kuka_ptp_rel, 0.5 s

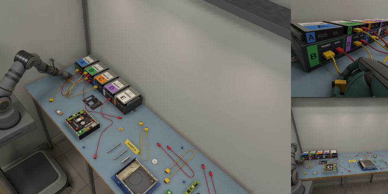R joints -14 52 24 97 73 -52 9, 578 206 6, 57 34 -75, 48 -88 -3, 2, tips 14 28 92, 15 48 93, 6 37 54. Torso joints 564. Base. Camera -26 -1078 1203, 54 45 -72, 71 -70 10

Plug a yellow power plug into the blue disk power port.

GRIP(11.0)
SET_thumb({thumb_x -0.1, thumb_y -4.4, thumb_z -1.0})
SET_index({index_x -1.0, index_y 7.7, index_z -1.0})
SET_middle({middle_x 0.0, middle_y 0.0, middle_z 4.7})
